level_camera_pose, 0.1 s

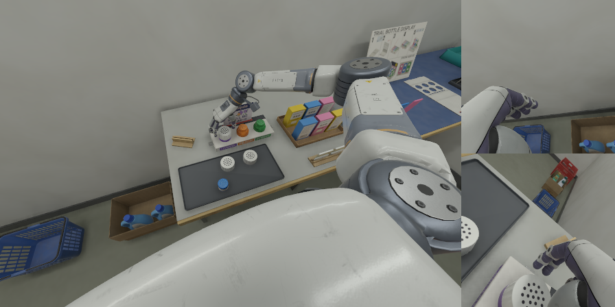R -29 521 464, 0 100 0, -92 0 -39, 75, tips 11 1 125, 24 91 126, 7 90 126, -10 42 58, -22 41 52. L -437 152 128, 0 100 0, 73 0 -68, 96, tips 15 12 123, 21 -106 124, 4 -106 125, -13 -107 122, -28 -104 102. Base. Head -26 57. Camera 603, 0 84 54, 100 0 0
R493630366500600500408500461075t500500500i500500500m500500500r500500500l500500500 L391538282500600500573500432096t500500500i500500500m500500500r500500500l500500500 B500500500 E500500

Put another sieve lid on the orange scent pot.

R493626363500600500416500446089t503494500i500507500m500508500r500497504l501498506
